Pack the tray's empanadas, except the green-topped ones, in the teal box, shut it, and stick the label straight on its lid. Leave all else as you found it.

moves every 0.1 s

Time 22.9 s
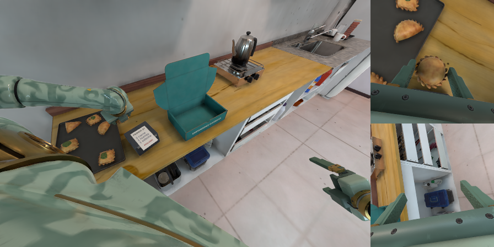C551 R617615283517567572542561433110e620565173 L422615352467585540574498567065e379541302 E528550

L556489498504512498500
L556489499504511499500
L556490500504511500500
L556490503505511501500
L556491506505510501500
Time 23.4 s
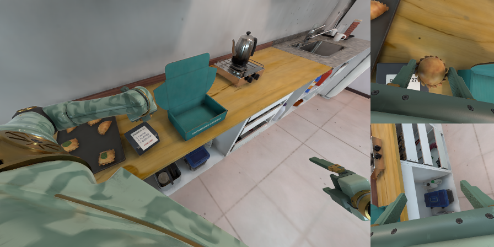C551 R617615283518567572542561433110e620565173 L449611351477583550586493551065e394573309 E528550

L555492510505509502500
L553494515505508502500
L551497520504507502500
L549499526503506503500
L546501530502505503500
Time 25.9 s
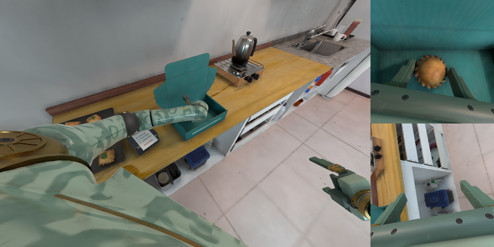C551 R617615283517567572542561433110e620565173 L502638378481577562595500530068e444589321 E528550

hold
hold
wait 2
L499484500
L499468500
L499458500
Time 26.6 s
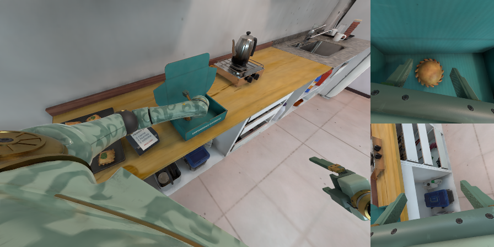C551 R617615283517567572542561433110e619565173 L502632377481577561595500530077e443588322 E528550

L497456499
L489458495499497500500
L479463488497494499500
L466474480496491498500e480502495
L455485475496490498500e467498496
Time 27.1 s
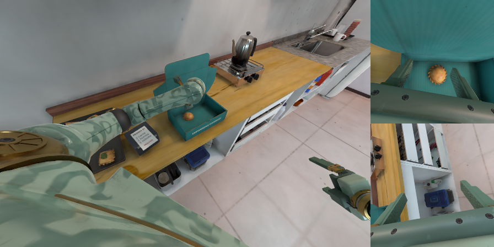C551 R617615283517567572542561433110e619566173 L491611371478580556592499538077e438586322 E528550

L451492472496489498500e455483502
L450496472496489499495e449467507
L449499472496489499500e448458505
L448502472496488499500e450458499
L446503472496488500500e454466491
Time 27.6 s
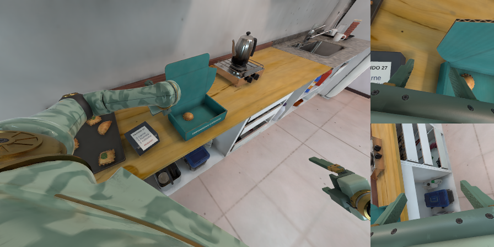C551 R617615283517567572542561433110e619566173 L467609359471582548584498554072e412571323 E528550

L446505473497487501500
L446507474498487501500
L445507476500486501500
L445508477501485502500
L445510478502485503500
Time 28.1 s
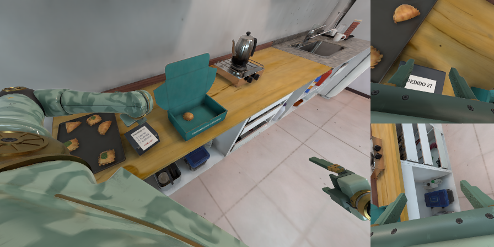C551 R617615283517567572542561433110e620566173 L436613345458582539567500574072e391558313 E528550

L446511478503484504500
L446512478504483504500
L447512477504483504500
L447511475504483505500
L449510473503483505500
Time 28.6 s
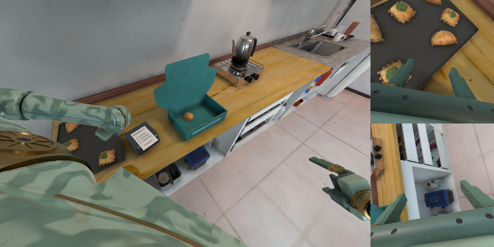C551 R617615283517567572542561433110e620566173 L407619332441575530542497591072e379544302 E528550

L451510470503482505500
L454508465501482505500
L456505461500482505500
L458503458499482505500
L461502457498482505500
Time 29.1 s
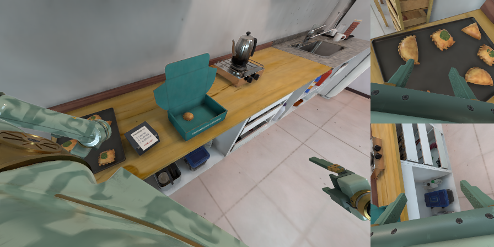C551 R617615283517567572542561433110e620566173 L383622313427568509510497599072e376533295 E528550

L468501461498484505500
L477500469498487504500
L488499482498493502500
L496499494
hold
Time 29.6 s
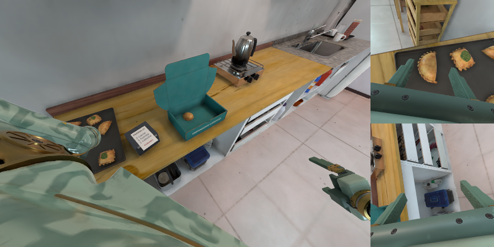C551 R617615283517567572542561433110e620566173 L374621302423564497495500600072e375528293 E528550

hold
L493508499500500500503
L486517497
L484522496
L486522496
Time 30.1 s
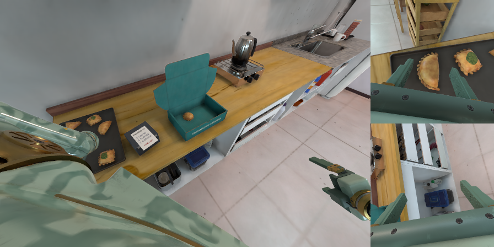C551 R617615283517567572542561433110e620566173 L369629301423564497495500600075e376531294 E528550

L490519497
L493516499
L496515499
L497513499
L498508500
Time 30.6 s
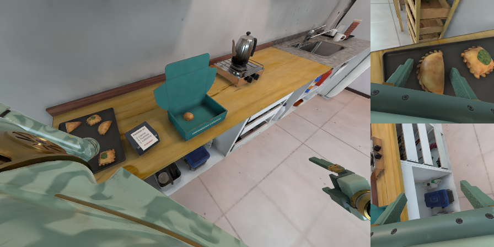C551 R617615283517567572542561433110e620566173 L365637300423564497495500600075e376537296 E528550

hold
hold
L500501500500499499497
hold
L500501500501500500497
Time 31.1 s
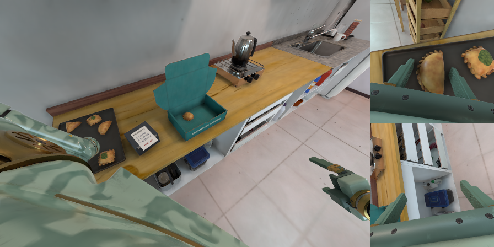C551 R617615283517567572542561433110e619566173 L365637301423564496494500600069e376537296 E528550

hold
L500501500500500499497
L500501500500500499500
L500500500501500500497
hold
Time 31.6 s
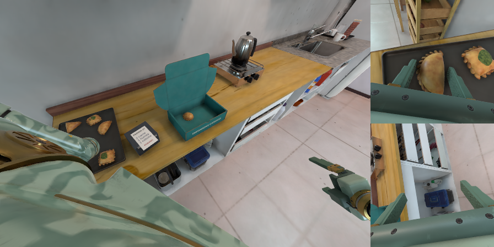C551 R617615283517567572542561433110e620566173 L365637300423564496495500600063e376537296 E528550

L500501500500500500497
hold
L501500501501500499497
hold
L500500500500500500497
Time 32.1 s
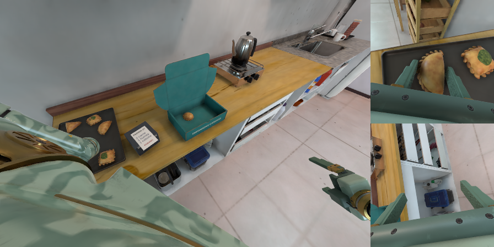C551 R617615283517567572542561433110e619566173 L365637301424564496495500600057e376537296 E528550

L500501500500500500500
L500501500500500500497
hold
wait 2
L499487500
L500473502500500499500
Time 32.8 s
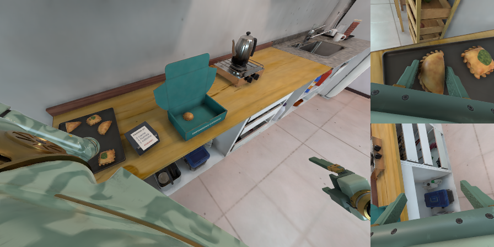C551 R617615283517567572542561433110e620566173 L365635300423564496495500600053e376535296 E528550

L505467510499502496500
L511470521498503492500e498469483
L518477534496503488500e498476485
L524484544495504484500e499487490
L527489549495504483500
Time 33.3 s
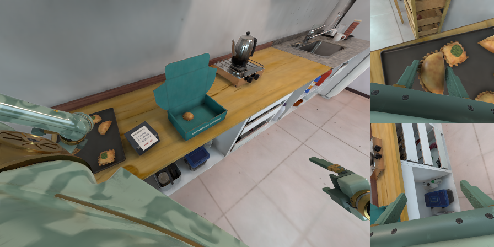C551 R617615283517567572542561433110e620566173 L373622314436577495500506600053e375522289 E528550

L530491549496504482500
L533491547497505482500
L535491545497506482500
L537490544498507483500
L539489542498508483500
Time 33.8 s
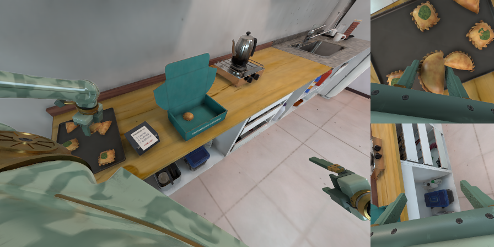C551 R617615283517567572542561433110e620566173 L392617339464593494512511599053e375528293 E528550

L543487538499509484500
L546485533501510485500
L549482525502512487500
L551479518503514489500
L553478509505515491500
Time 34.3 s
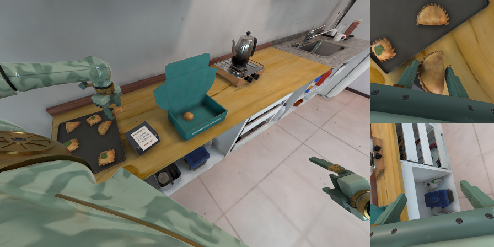C551 R617615283518567572542561433110e620566173 L414609354488599498532506595053e378539301 E528550

L553478501506515493500
L553478495507515496500
L552478492508516499500
L552480491509516501500e517520521
L552482490509516502500
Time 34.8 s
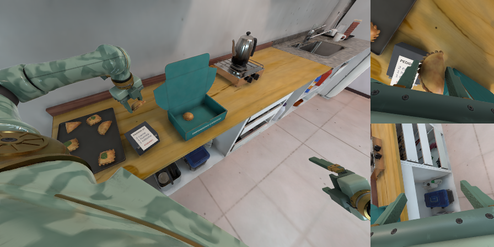C551 R617615283518567572542561433110e620566173 L445597352497599514561491579053e385548309 E528550

L552485492509516503500
L551489494509516504500
L550492498510515506500
L550495503510515506500
L550500510511515506500
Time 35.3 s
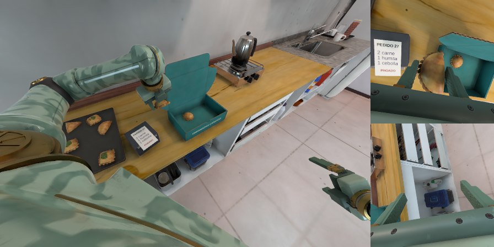C551 R617615283518567572542561433110e620566173 L473592350495595532582486556053e407558325 E528550

L549505516511514507500
L548510523511514507500
L546512529511513507500e548530505
L543516532510512507500
L541518534510511506500
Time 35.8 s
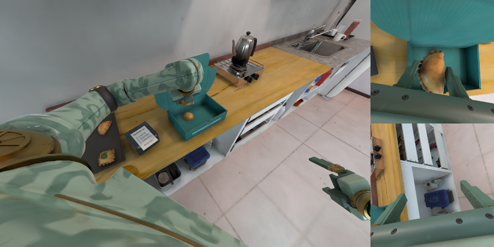C551 R617615283517567572542561433110e619565173 L499597363493586551595489530053e433570330 E528550

L538519537510511506500
L536520539510510506500
L535521540510510506500
L534521540510510505500
L528519536508509505500
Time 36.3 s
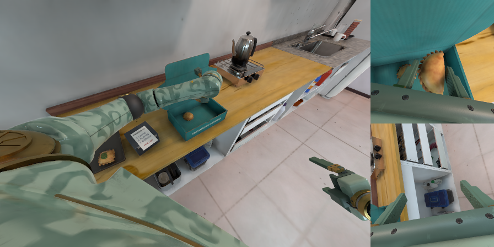C551 R617615283518567572542561433110e619565173 L519608383495575566599497511053e453575329 E528550

L520516529507507504500
L510509517
L502504506502502500500
hold
hold
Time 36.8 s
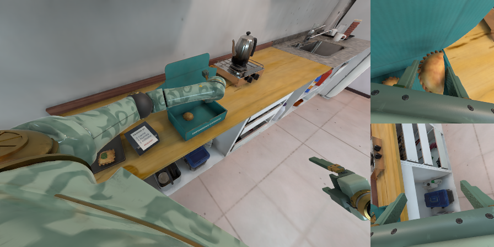C551 R617615283517567572542561433110e620565173 L525612391497570571600500505053e459574328 E528550

hold
hold
L498500500
hold
hold
hold
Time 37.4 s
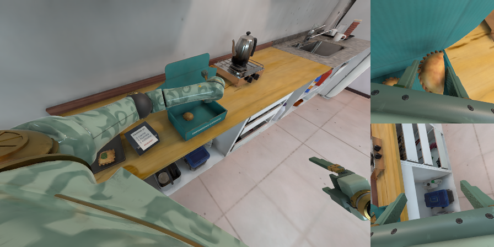C551 R617615283517567572542561433110e620565173 L524612391497570571600500505053e458574329 E528550

L500512500
L500525500
L500535499
L500539499
L501540499
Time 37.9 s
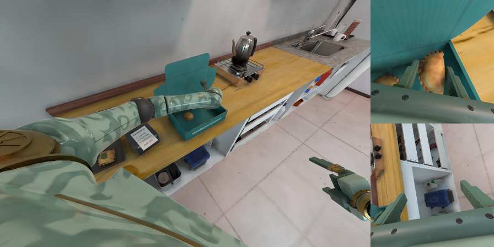C551 R617615283517567572542561433110e619565173 L524626391496570571600500505053e460578326 E528550

L500535499
L500525499499501499500
L500516499
L500507499500500500500
L500502499500500500512
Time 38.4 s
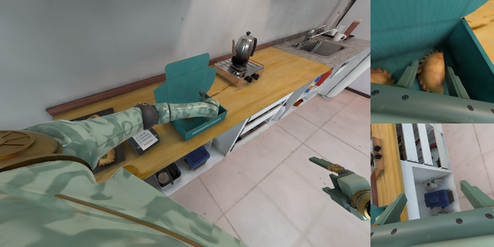C551 R617615283517567572542561433110e620565173 L524639391497571571600500505053e463582323 E528550

hold
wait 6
L500499499
hold
L500499500
L500499500
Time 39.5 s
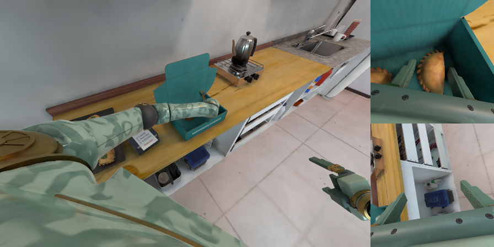C551 R617615283517567572542561433110e619565173 L525638391497571570600499504065e462582323 E528550

hold
L500497499
L500485500
L499470500
L499460500
L497456500
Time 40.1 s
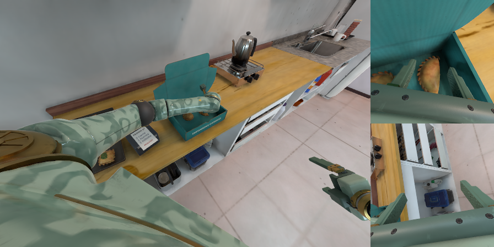C551 R617615283517567572542561433110e620565173 L525628391498571570600499504065e460579325 E528550

L491457495499499500500
L483462489498498499500e479491508
L470474480497497498500e467497505
L460485473496496498500
L454493470495496498500
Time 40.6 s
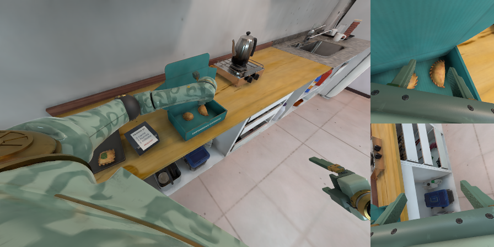C551 R617615283517567572542561433110e619565173 L513611383497574567600497508065e445577328 E528550

L452496471495496498519
L451499472495496498500
L451501472495496498500
L450503473494496497500
L449504476494496497500
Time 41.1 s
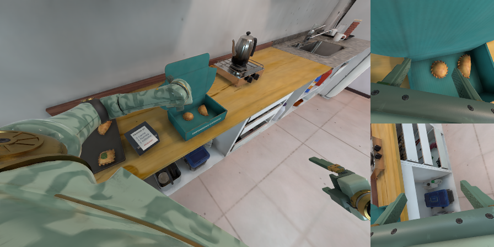C551 R617615283517567572542561433110e619565173 L488610368497580561599493514084e419576324 E528550

L448504478494496498500
L448505480494496498500
L447506482494495497500
L446507485494495497500
L446506488493495497500
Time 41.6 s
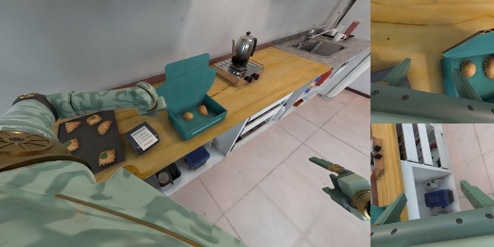C551 R617615283517567572542561433110e620565173 L460612358497585552597490523084e392562313 E528550

L446506490493496497500
L446507492493496497500
L446508493493495497500
L446507495493495498500
L446507497493495498500e491461477
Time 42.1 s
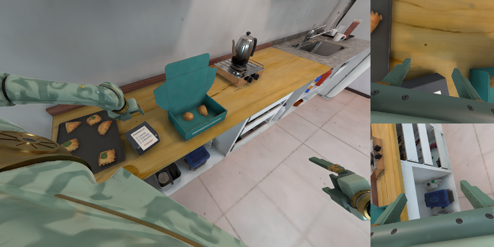C551 R617615283517567572542561433110e620565173 L431616355497591542594488533084e377534298 E528550

L446507498493495498500e494468479
L446507498494495498500e497474483
L445507498494495498500e500479488
L445507499494495499500e500486491
L445507499494495500500
